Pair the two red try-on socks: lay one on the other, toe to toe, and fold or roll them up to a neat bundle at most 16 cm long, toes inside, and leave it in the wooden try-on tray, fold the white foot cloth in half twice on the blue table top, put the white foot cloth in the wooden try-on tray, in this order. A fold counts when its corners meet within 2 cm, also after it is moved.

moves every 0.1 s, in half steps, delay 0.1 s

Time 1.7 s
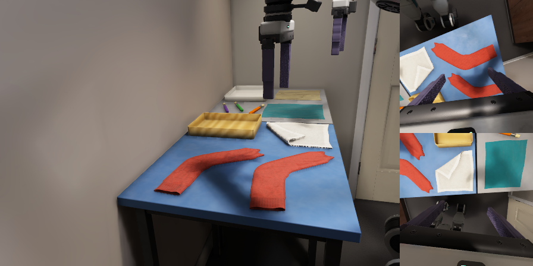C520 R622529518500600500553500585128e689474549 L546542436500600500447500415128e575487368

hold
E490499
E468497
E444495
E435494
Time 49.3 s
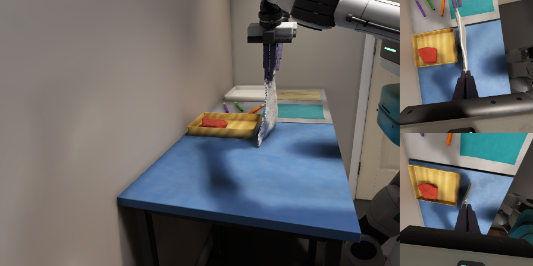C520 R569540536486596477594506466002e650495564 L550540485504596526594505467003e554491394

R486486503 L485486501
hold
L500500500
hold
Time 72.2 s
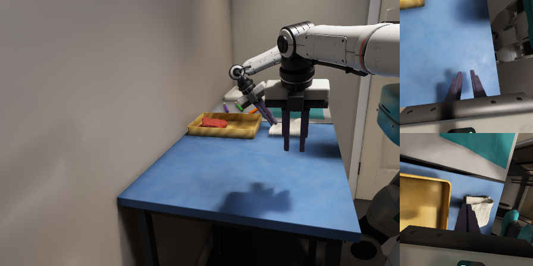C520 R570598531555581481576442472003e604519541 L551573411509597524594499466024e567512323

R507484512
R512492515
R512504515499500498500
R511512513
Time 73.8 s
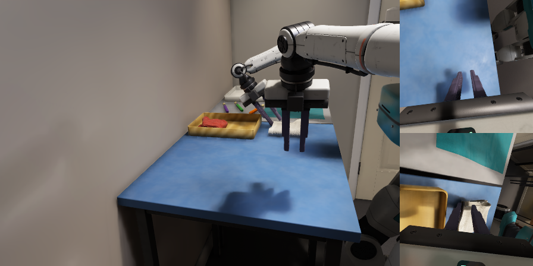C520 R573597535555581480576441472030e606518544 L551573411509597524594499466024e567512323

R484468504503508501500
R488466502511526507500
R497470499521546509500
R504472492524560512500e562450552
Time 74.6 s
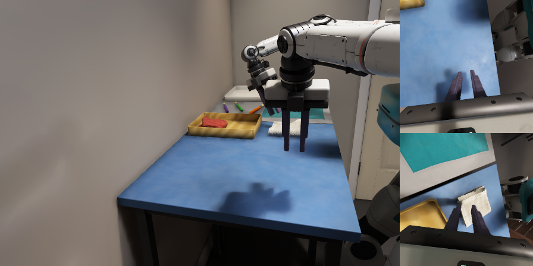C520 R572587532530592476548464420030e626504558 L551573411509597524594499466024e567512323

R515496471526566512500
R515498471526566512500
R515500471526566512500
R515500471523562511500
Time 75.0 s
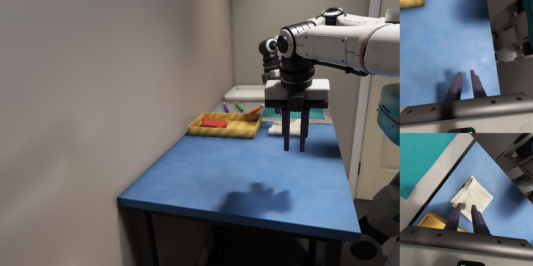C520 R575586526510598486505485401030e637499561 L551573411509597524594499466024e567512323

R512500476521554509500
R508498482517542506500e502492499
R506500487510530505500
R504500494505516502500
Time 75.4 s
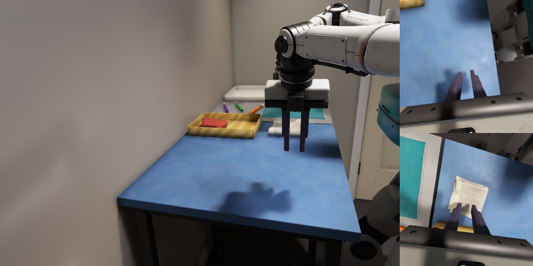C520 R578586521500600499468499405030e638497561 L551573411509597524594499466024e567512323

hold
R500500500
hold
R500504500500500500540
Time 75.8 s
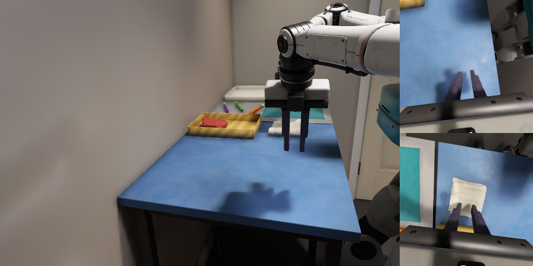C520 R578586521500600500466500406030e638497561 L551573411509597524594499466024e567512323

R501518497500500500540
R502534495500500500540
R502544495500500500540
R502546495500498500540
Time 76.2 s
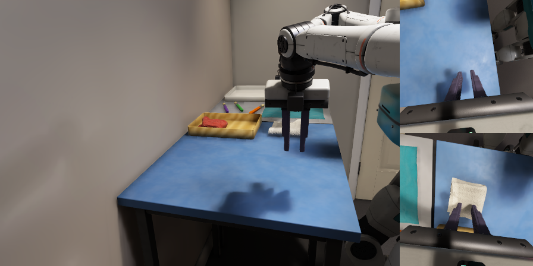C520 R578591520500600500466500406030e636499561 L551573411509597524594499466024e567512323

R503542497500498500540
R501536497500500500540
R499528498500500500525e492524501
R499522498e497526503
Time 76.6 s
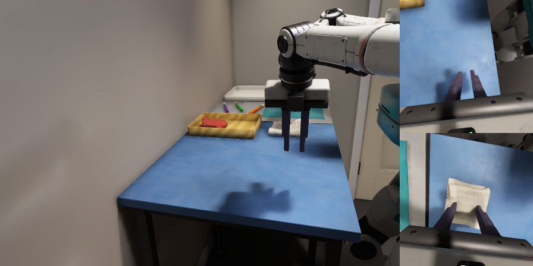C520 R578600519500600500467500406070e633503561 L551573411509597524594499466024e567512323

R501516502
hold
hold
hold
hold
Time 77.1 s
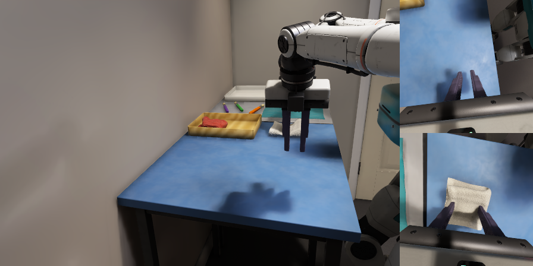C520 R578600519500600500467500406070e634505561 L551573411509597524594499466024e567512323

R501512502500502500490
R501514502500502500490
R501512502500500500490
R503510501499500498490
R503510501499500498490
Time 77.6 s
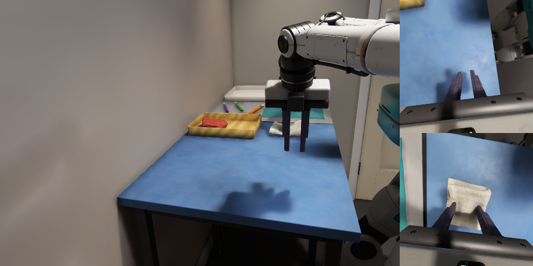C520 R578600519499600500466500406061e634505561 L551573411509597524594499466024e567512323

R503510501499500498490
R503510501500500500490
R503510501500500500490
R503510501499500498490
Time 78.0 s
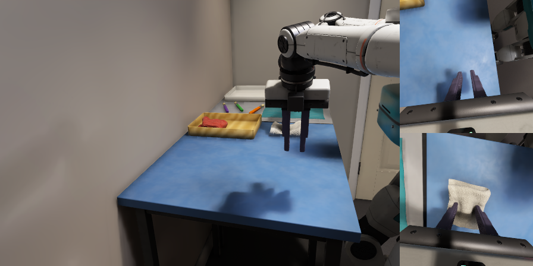C520 R578600519499600500466500406043e634505561 L551573411509597524594499466024e567512323

R503510501499500498490
R503510501499500498490
R503510503500500500490
R503510501502500499490
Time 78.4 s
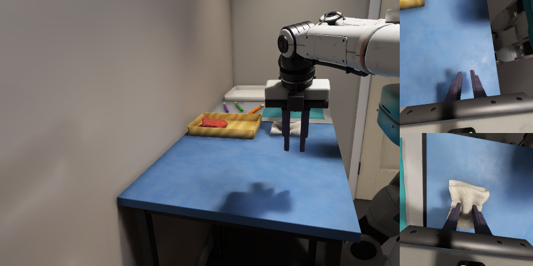C520 R578600519500600500466500406026e634505562 L551573411509597524594499466024e567512323

R504510500501500497490
hold
R503512503499500498493
R503508503
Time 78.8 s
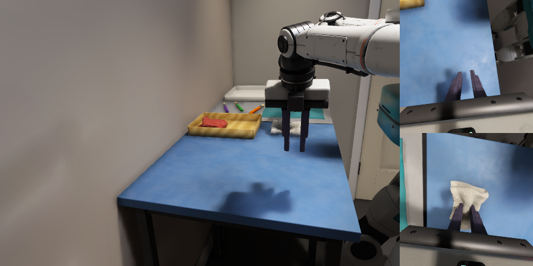C520 R578600519500600500466500406019e633505561 L551573411509597524594499466024e567512323

R501490504
R498466505
R486438509
R473418514
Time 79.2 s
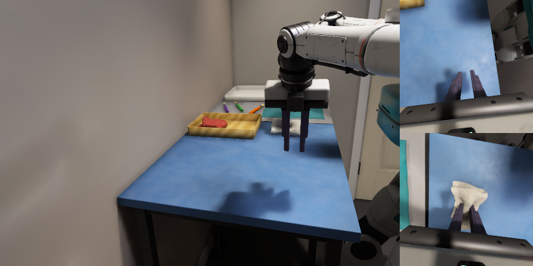C520 R577595520500600500466500406018e635502562 L551573411509597524594499466024e567512324

R453426524
R433444533
R419470541e455486476
R413490543500502500500
